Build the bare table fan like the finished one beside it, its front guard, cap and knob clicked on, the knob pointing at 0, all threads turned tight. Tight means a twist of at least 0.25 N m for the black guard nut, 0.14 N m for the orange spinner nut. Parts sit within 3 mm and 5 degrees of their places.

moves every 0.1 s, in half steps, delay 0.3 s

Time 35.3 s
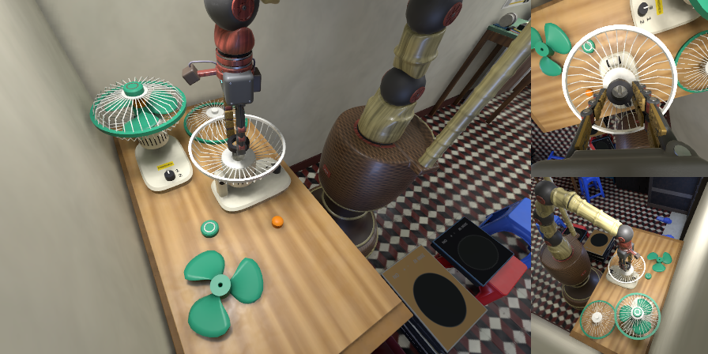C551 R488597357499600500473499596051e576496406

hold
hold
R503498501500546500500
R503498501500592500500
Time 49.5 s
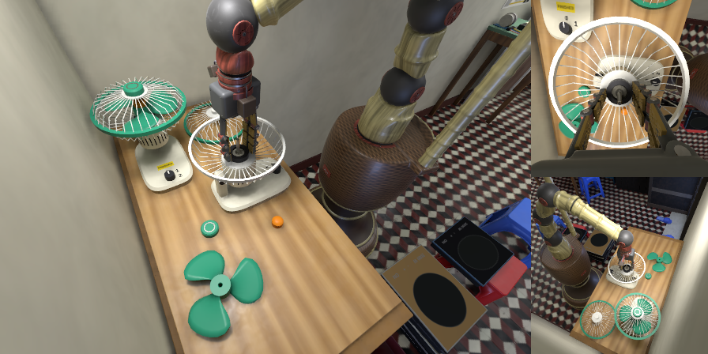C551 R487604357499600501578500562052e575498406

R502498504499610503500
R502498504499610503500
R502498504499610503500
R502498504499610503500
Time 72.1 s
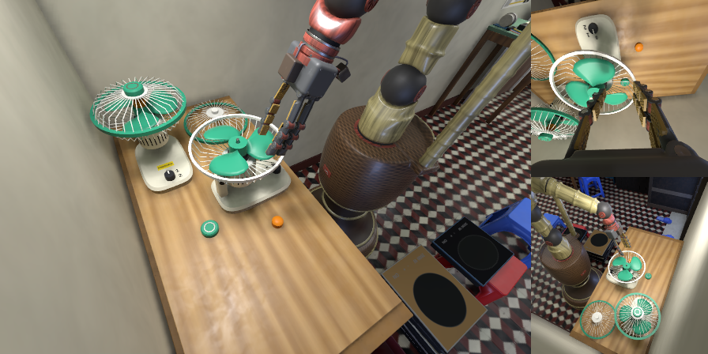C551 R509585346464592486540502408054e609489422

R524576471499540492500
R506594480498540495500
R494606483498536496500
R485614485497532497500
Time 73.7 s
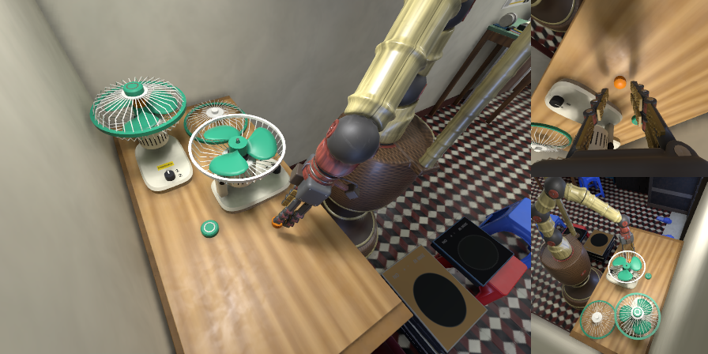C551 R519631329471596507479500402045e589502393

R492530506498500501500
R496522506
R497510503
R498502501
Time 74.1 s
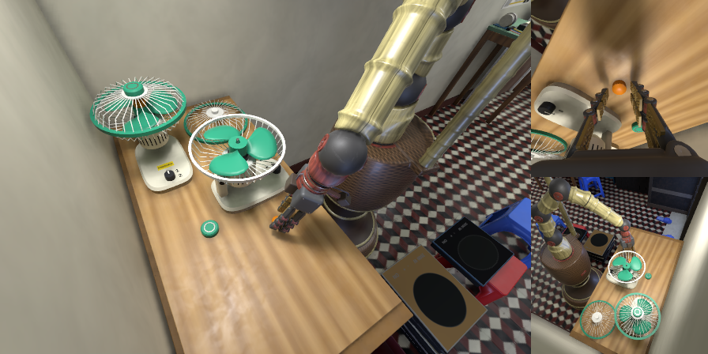C551 R517640329471596507480501402045e586505389

Re494496492
hold
R502496504500500500481
hold
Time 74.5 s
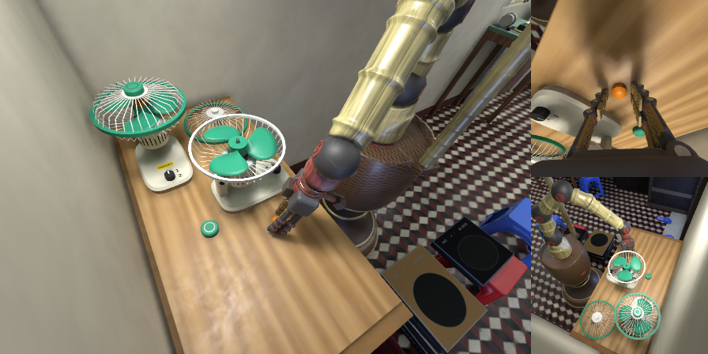C551 R516643330471596506480500402045e584507388

hold
hold
hold
hold
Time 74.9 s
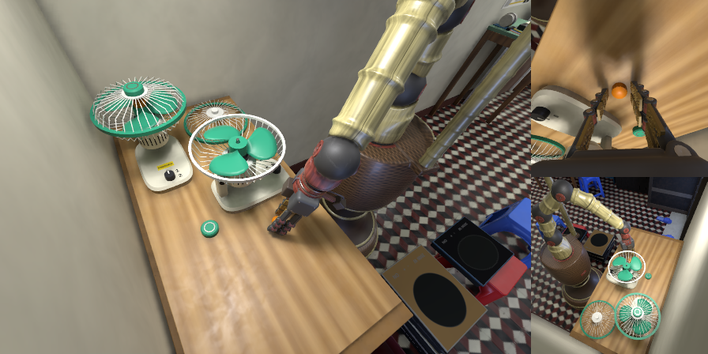C551 R516643330471596506480500402045e584506388

hold
hold
hold
hold
hold
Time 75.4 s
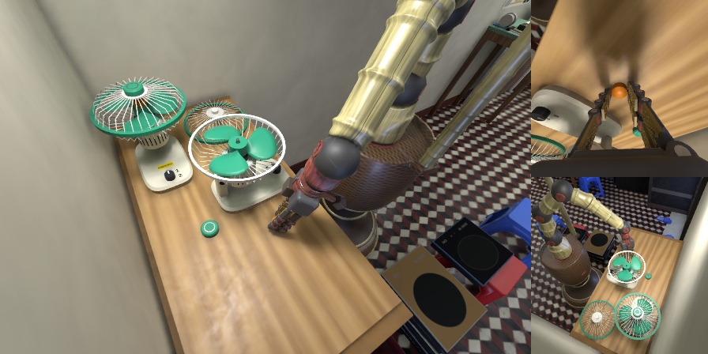C551 R516643330471596506480500402031e584506388

R501498502498500501494
hold
hold
hold
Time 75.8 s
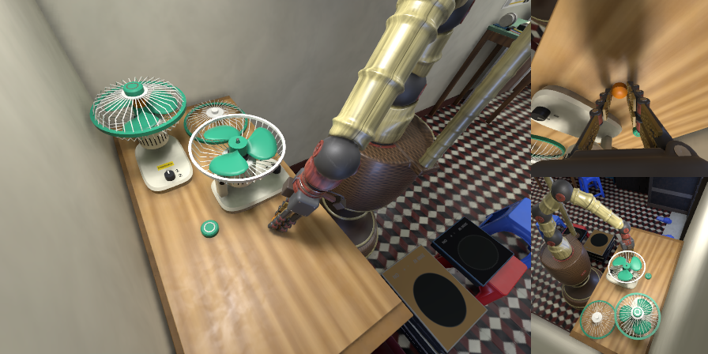C551 R516643330471596506480500402030e584506388

hold
hold
hold
R501470502
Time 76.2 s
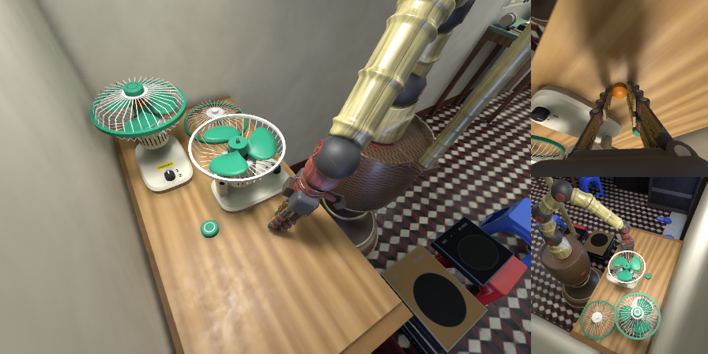C551 R516643330471596506480499402030e584506388

R503438501500496500500
R505406498502490499500
R512396497503482497500
R514388492504478498500
R516386491504474498500
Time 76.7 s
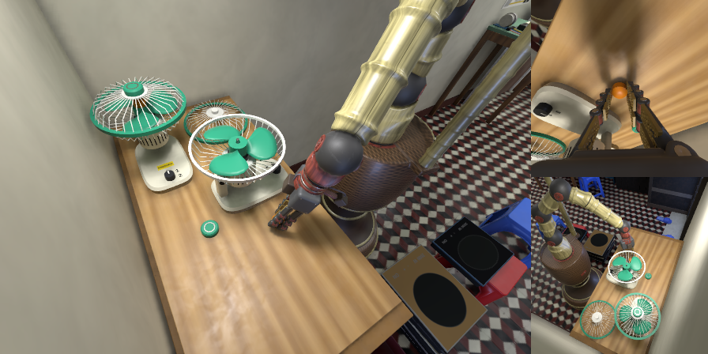C551 R516638330471595505480499402030e586504390

R514384492504472498500
R507384497504470498500
R498388505504468498500
R486396513502464499500
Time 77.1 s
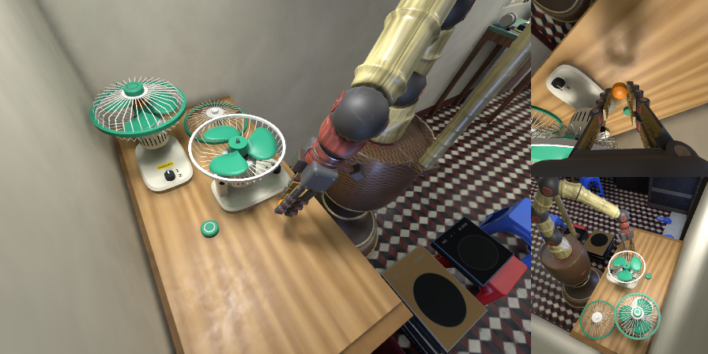C551 R518617328471596503495502400030e593497399

R467412530500464500500
R448426545500468500500
R430448560499478498500
R420462567497486499500
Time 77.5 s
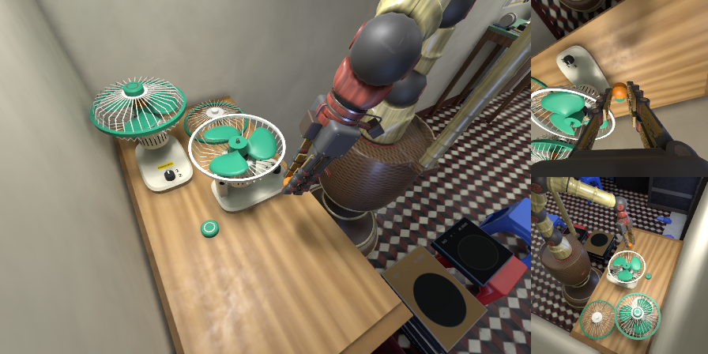C551 R518595328471596498518503402030e599492407

R416478573496492502500
R418484572496498502500
R429488562
R443492550498502501500
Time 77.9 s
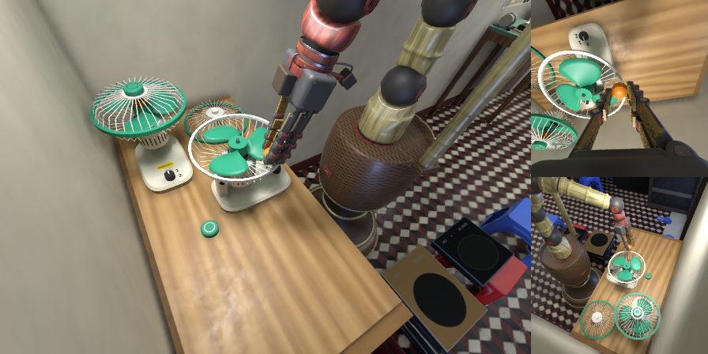C551 R505583339473596492535502406030e599490413

R469500529
R491504513
R502506504
R503504501
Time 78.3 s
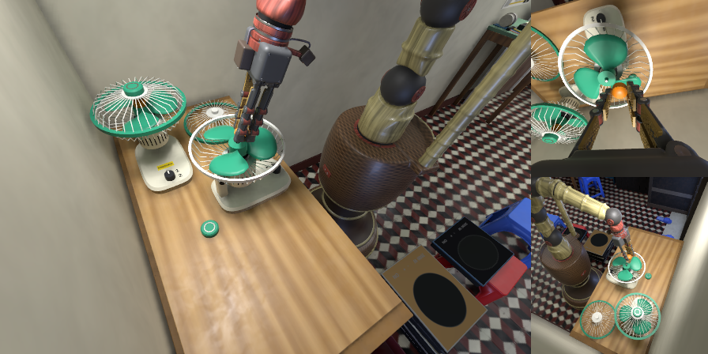C551 R490581351473596489536500407030e594490415

hold
R502500504
R502498504
hold
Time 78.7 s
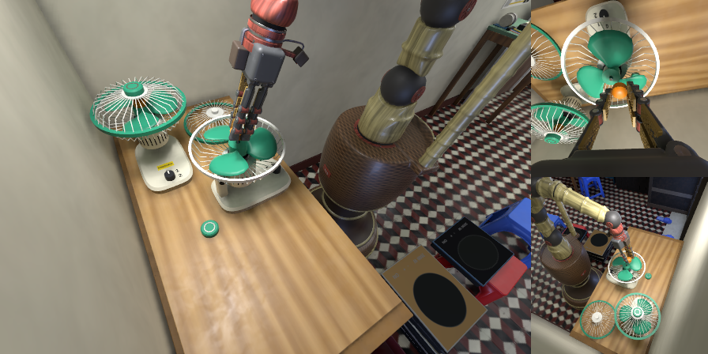C551 R488583353473596490535500406030e594491415

hold
R501506522
R499514538
R500524535
R501528517
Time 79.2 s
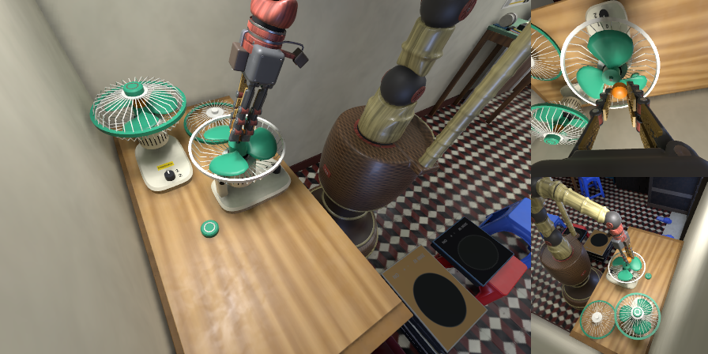C551 R488583353473596490535500406030e594491415

R502528504
R500522500
R501508502
hold
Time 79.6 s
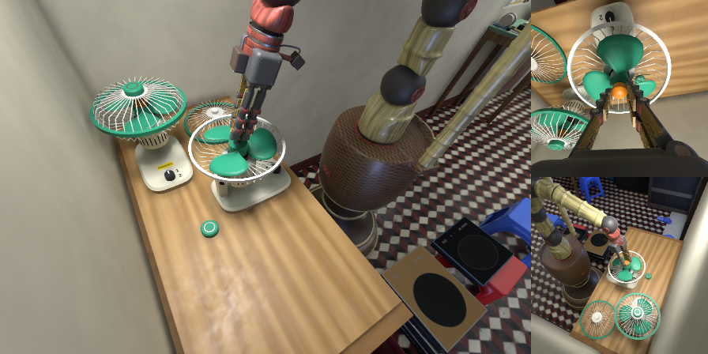C551 R488588358473596489535500406030e594491416

hold
hold
R503500501500500500514
hold
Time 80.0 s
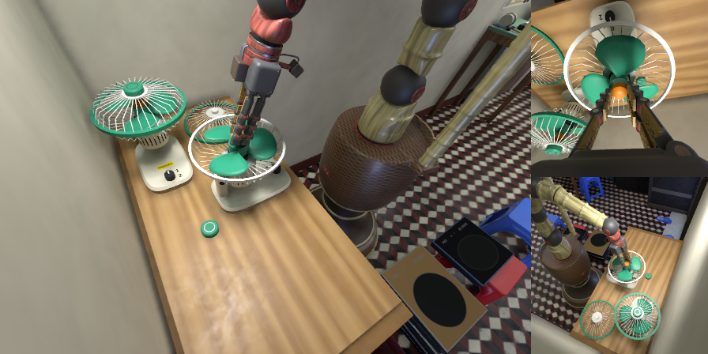C551 R488591358473596490535500406029e593491415

hold
hold
hold
hold
hold
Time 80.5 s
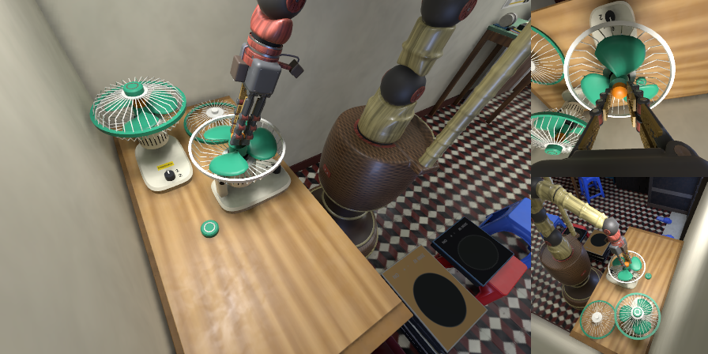C551 R488591358473596490535500406031e593491415

hold
R500496504503492501500
R502494504507474501500
R502494504513456501500
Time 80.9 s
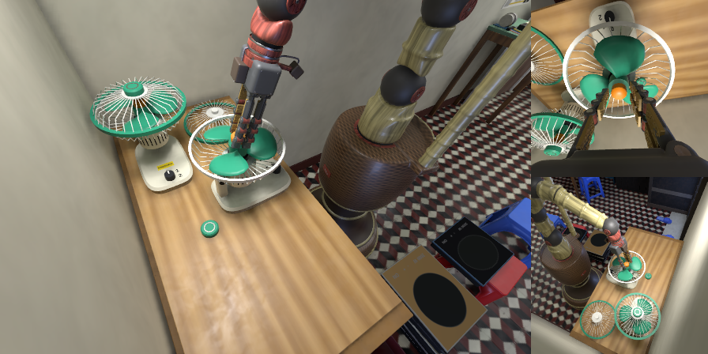C551 R488591358473596490535500406044e593491415

R502492504517440499500
R501494502519432498500
R501494502519428498500
R501496502520428500500
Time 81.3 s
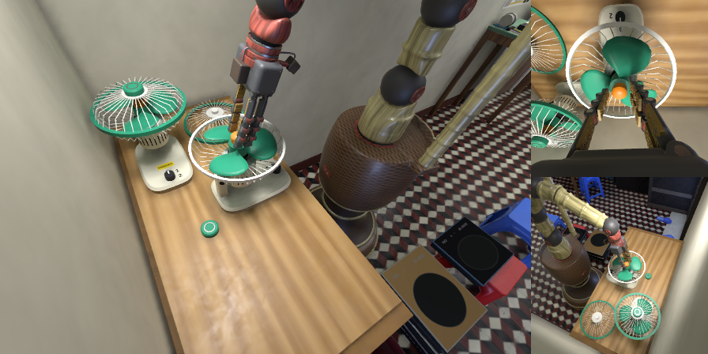C551 R488591358474596491554506416044e593491415

R502496504517428499500
R503498503517428499500
R501496502516428497500
R500496500514428498500
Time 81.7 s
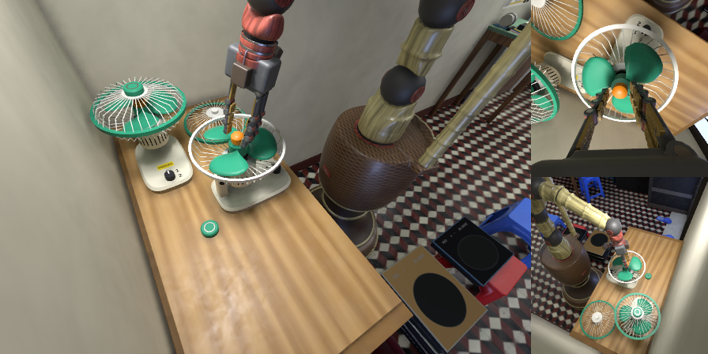C551 R488590358479598493588515454044e590492414

R499496503514428496500
R502498504512426497500
R501496502512426497500
R501498502512426497500
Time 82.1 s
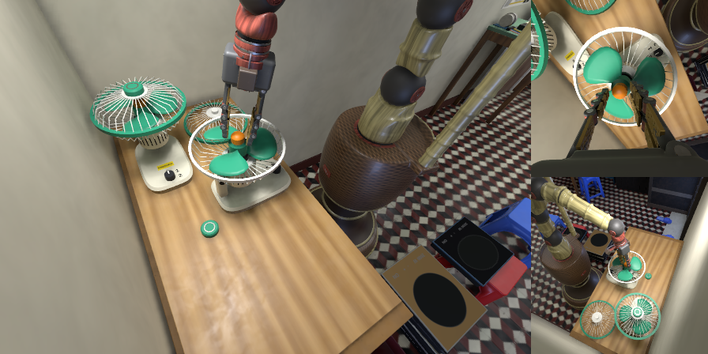C551 R488591358484599494599516504044e587493412

R501498502511428495500
R500500500509428496500
R501498502506426495500
R502500504506426495500
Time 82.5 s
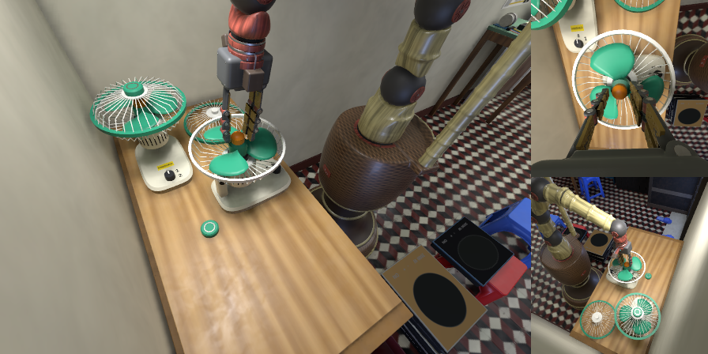C551 R488591358489599496583511554044e584493411

R500498504506426495500
R499498503506426495500
R501500502506426493500
R503502501504432494500
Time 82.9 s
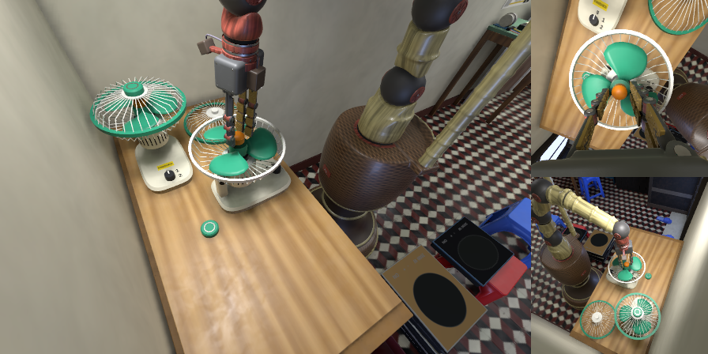C551 R488591358494600498546505589044e581495409

R502500504502442495500
R502498504501460497500
hold
R503496503500496500482
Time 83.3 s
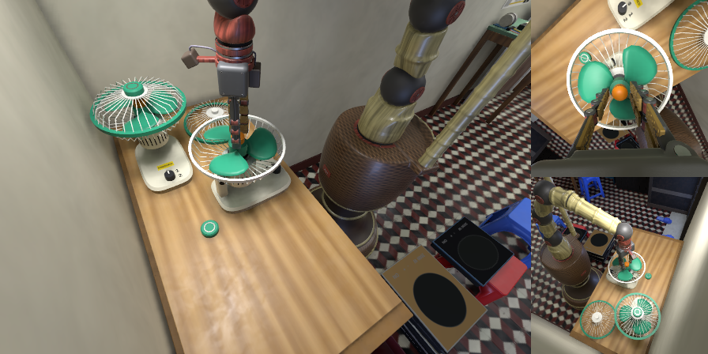C551 R487592357499600500498500600044e578496408

hold
hold
R501498502
hold
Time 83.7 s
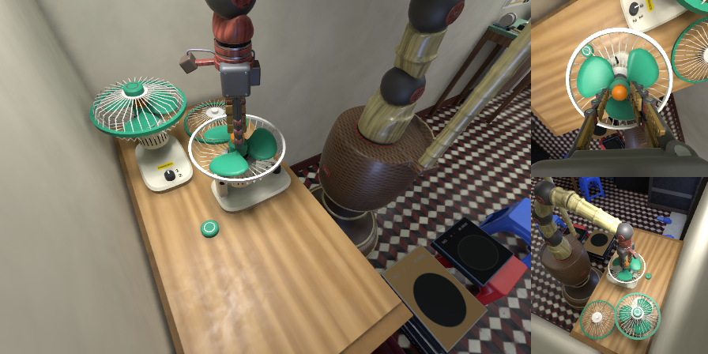C551 R487592358499600500485500599044e577496407

hold
hold
hold
hold
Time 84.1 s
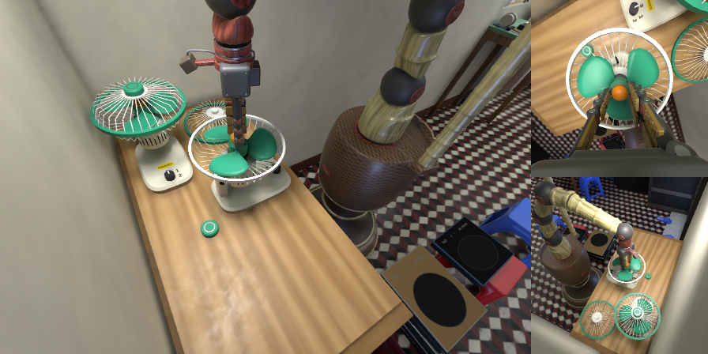C551 R487592357500600500486500599033e577496407

R502496504500500500494
R502498504
hold
R502500504
hold
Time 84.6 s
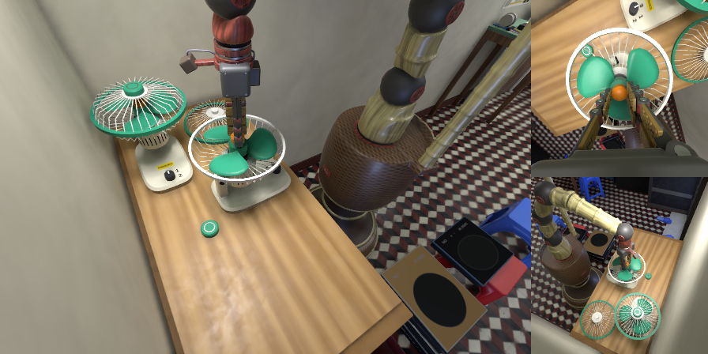C551 R487592358500600500486500599030e577496407

hold
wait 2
R502500504500544500500
R502500504500590500500
R502500504500614500500
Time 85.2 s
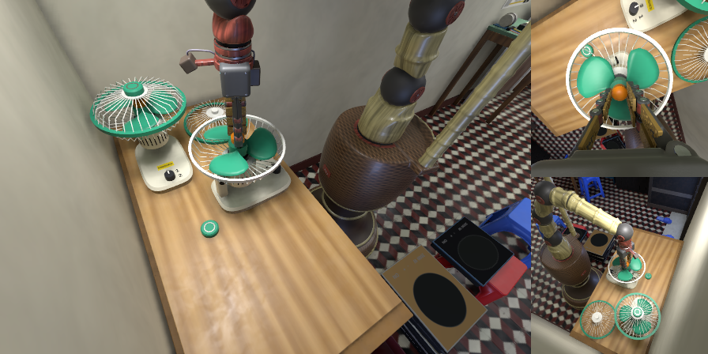C551 R487592358499600500486500599029e577496407

R502500504500616500500
R503500503501616502500
R503500503501616502500
R503500503500616500500
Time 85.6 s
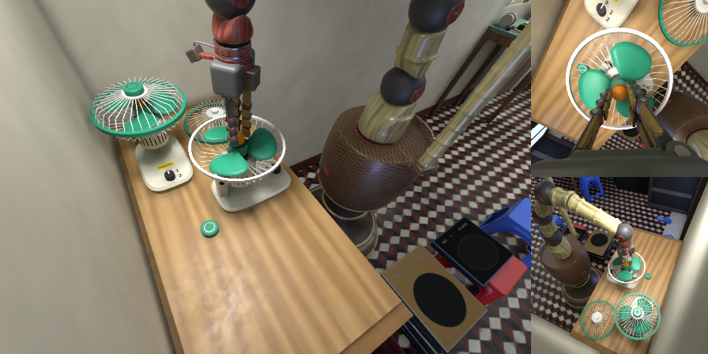C551 R487592358500600500543501590029e577496407

R503500503500618500500
R503500503500618500500
R503500503500618500500
R503500503500616500500
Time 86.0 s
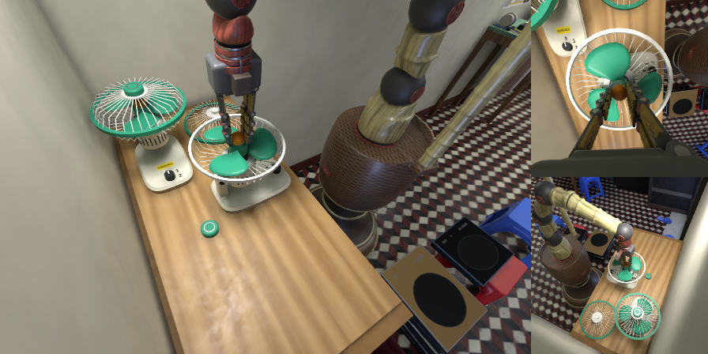C551 R487592358499600500595501532029e577496407

R503500503500616500500
R503500503500616500500
R503500503500618500500
R503500503501618502500
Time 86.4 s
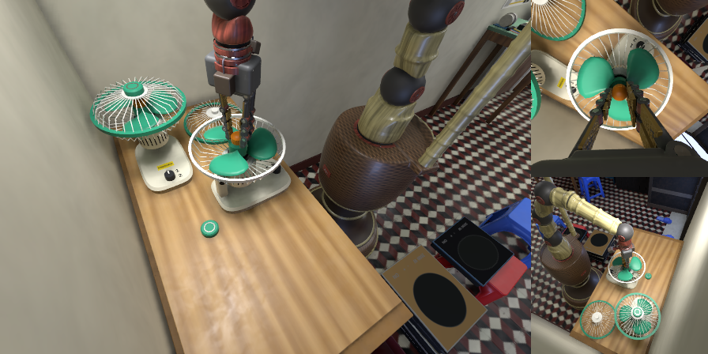C551 R487592358500600500588500453029e577496407

R503500503501616502500
R503498501501616502500
R503498501500616500500
R503498501500618500500
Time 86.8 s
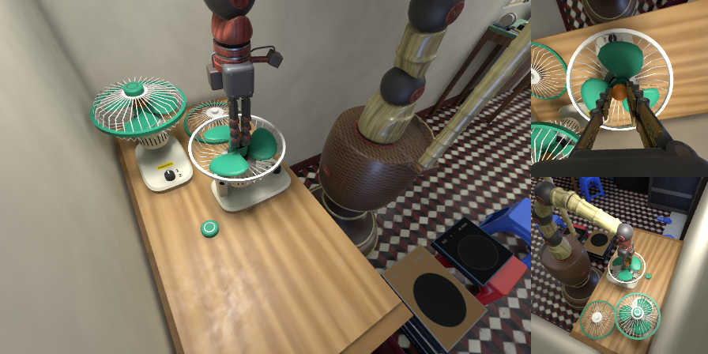C551 R487592358500600500527500404029e577496407

R503498501501618502500
R503498501501616502500
R503498501501616502500
R503498501500616500500
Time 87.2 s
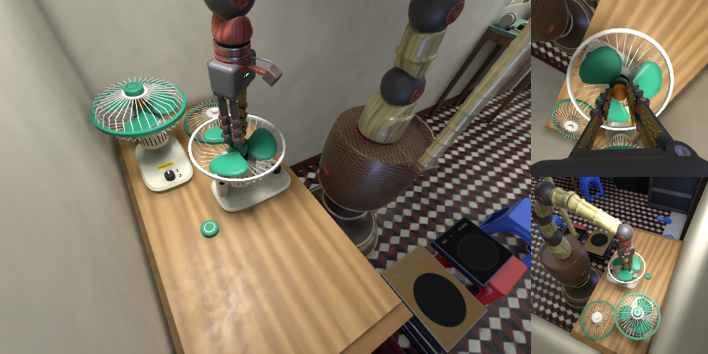C551 R487592358500600500449500414029e577496407

R503498501501616502500
R503498501501616502500
R503498501501616502500
R501498502501616502500
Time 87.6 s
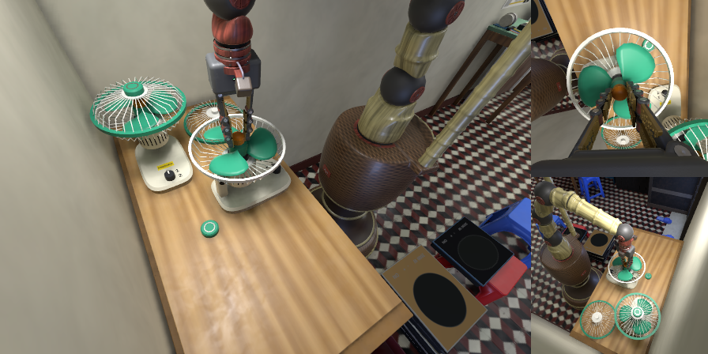C551 R487592358500600500403500478029e577497407

R501498502501610502500
R502498504501572502500
hold
R502498504501504502500
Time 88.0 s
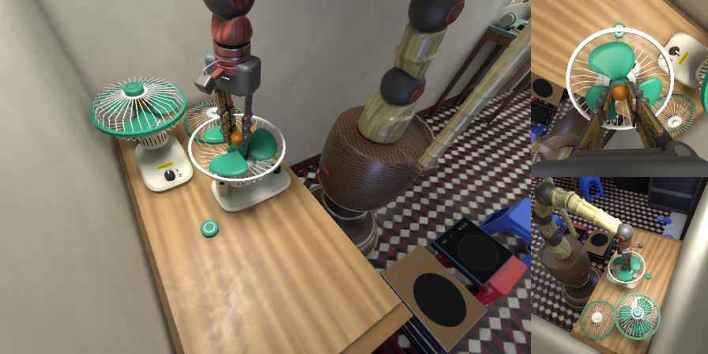C551 R487592358500600500417500555029e577497407

hold
hold
R503498503501500502514
hold
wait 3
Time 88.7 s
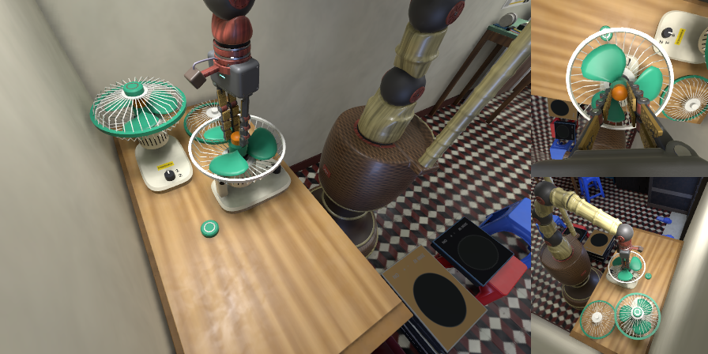C551 R487592358500600500430500572029e577497407

R501496502500492500500
R499496503500456500500
R499496503500416500500
R501496502500394500500
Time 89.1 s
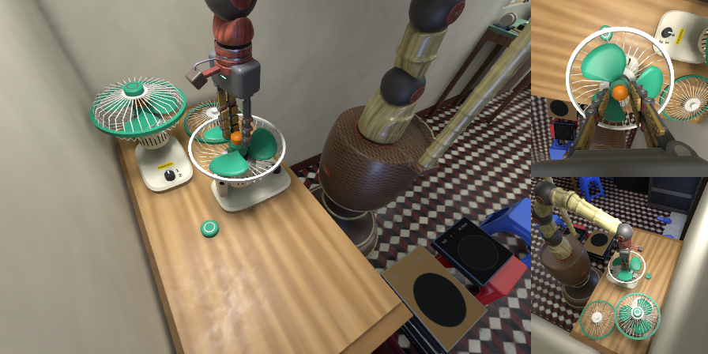C551 R488593358500600500430500572044e577496407

R503496503499390498500
R502496504499390498500
R502496504499390498500
R501496502500390500500
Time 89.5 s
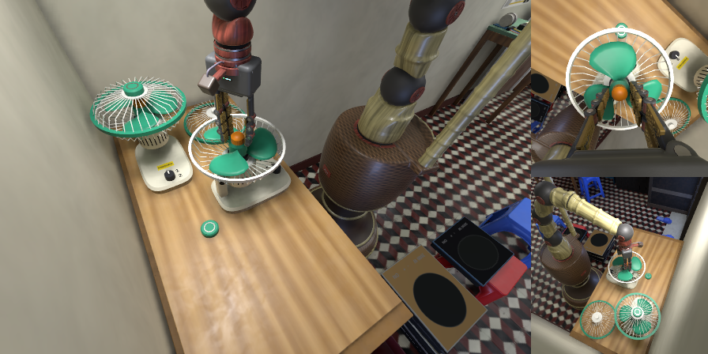C551 R487592357500600500405499531043e577497407

R501496502500390500500
R502496504499390498500
R502496504499390498500
R502498504499390498500
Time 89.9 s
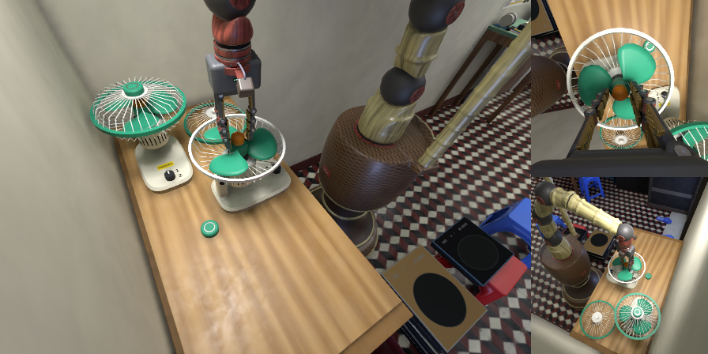C551 R487592358500600500410500456043e577497407

R501498502498390501500
R502496504500388500500
R502496504500388500500
R502496504499390498500
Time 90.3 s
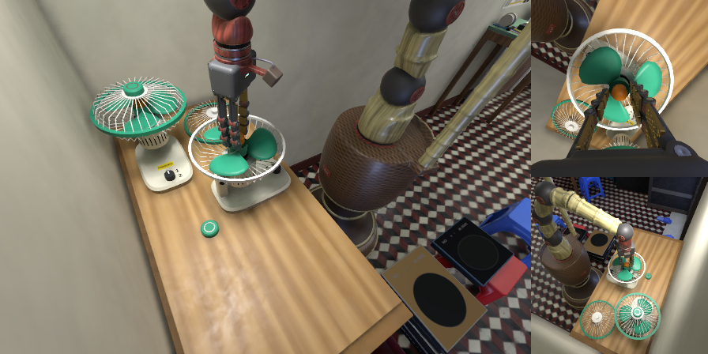C551 R487592358500600500466500406043e577497407

R501498502499390498500
R501496502499390498500
R503496501500390500500
R503496503500390500500
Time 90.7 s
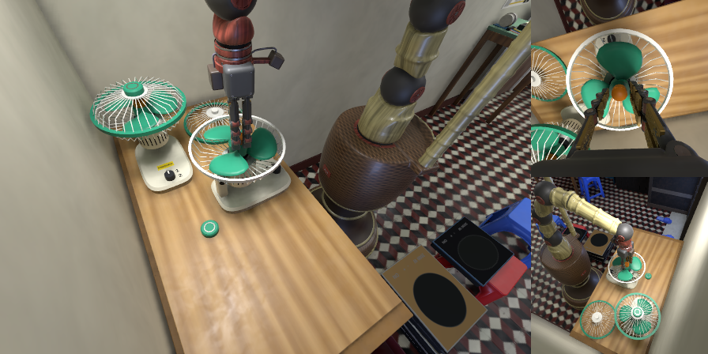C551 R487592358500600500542500409043e577497407

R502496504500390500500
R502496504499390498500
R501496502499390498500
R501498502499388498500
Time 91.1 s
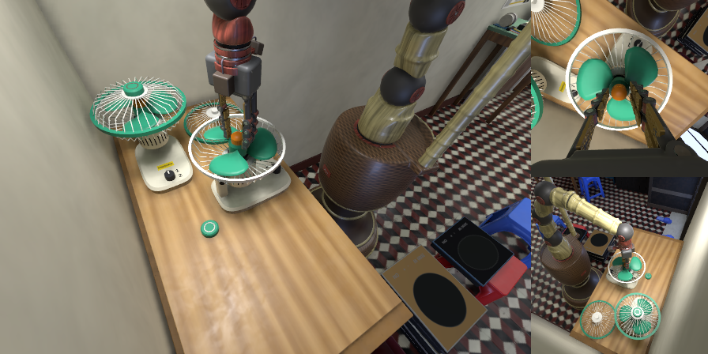C551 R488592357500600500593500464043e577497407

R501496502498388501500
R502496504498390501500
R502496504500398500483
R502496504500432500500
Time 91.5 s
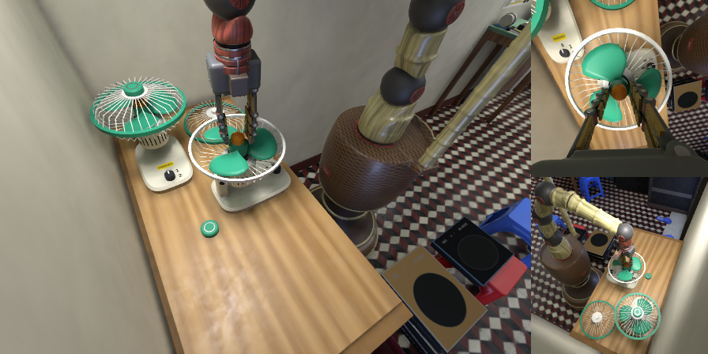C551 R487592357500600500592500540043e577497407

R501498502500470500500
hold
hold
hold
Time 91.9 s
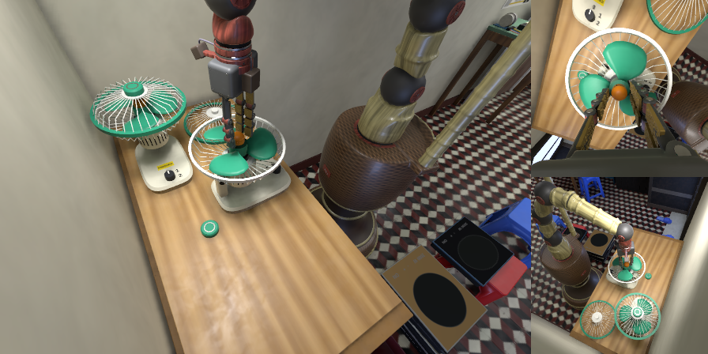C551 R487592358500600500547500588043e577497407

R503496503500502500493
hold
R502496504500508500500
R502496504500542500500
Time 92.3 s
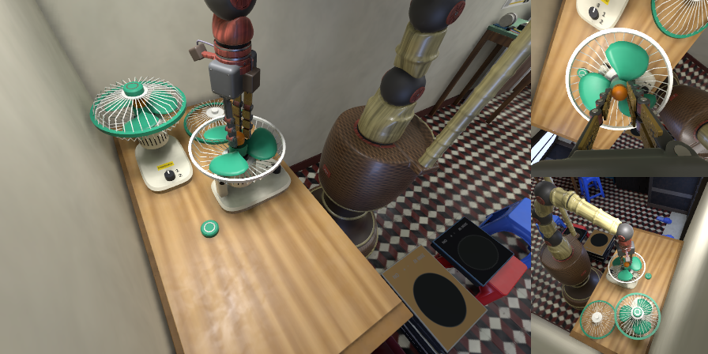C551 R487592357499600500545500589030e577497407

R502496504500582500500
R503496503500606500500
R503496503500610500500
R503496503500612500500
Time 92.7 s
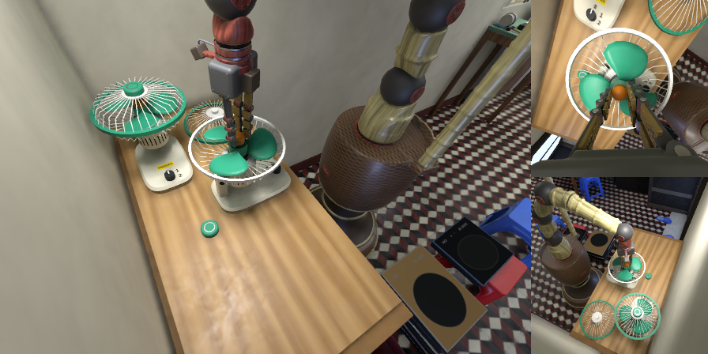C551 R487592357499600500554500584029e577497407

R503496503500612500500
R503496503501612502500
R503496503501610502500
R503496503500610500500
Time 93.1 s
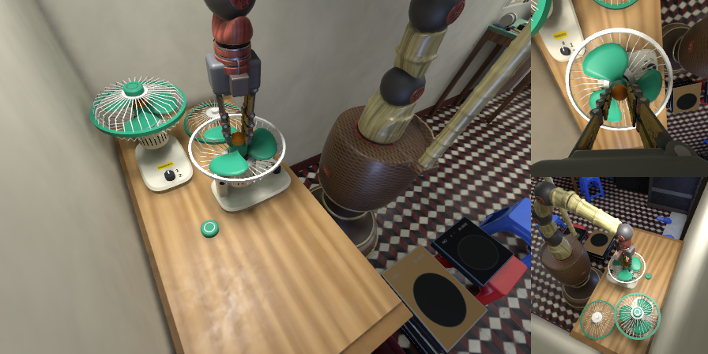C551 R487592358500600500597500524029e577497407

R503496503500610500500
R503496503500612500500
R503496503500612500500
R503496503500612500500
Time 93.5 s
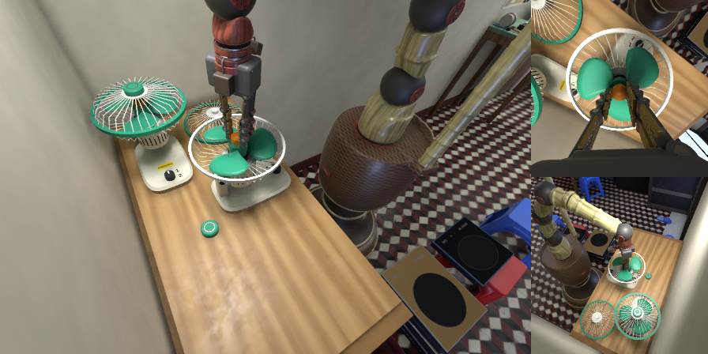C551 R487592358499600500586500449029e577497407

R503496503501610502500
R503496501501610502500
R503496501500612500500
R503496501500612500500
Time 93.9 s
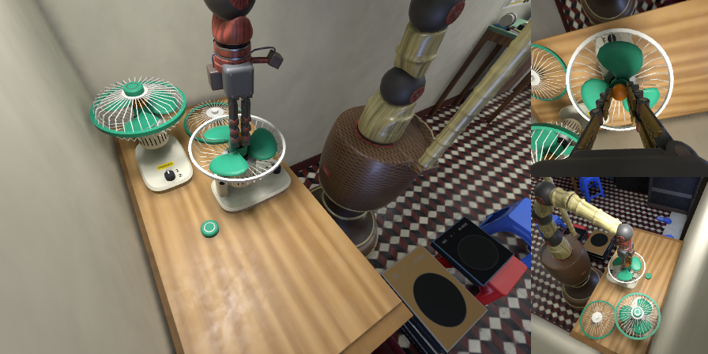C551 R487592358500600500525500403029e577497407

R503496501500610500505
R503496501500610500500
R503496501500612500500
R503496501501612502500
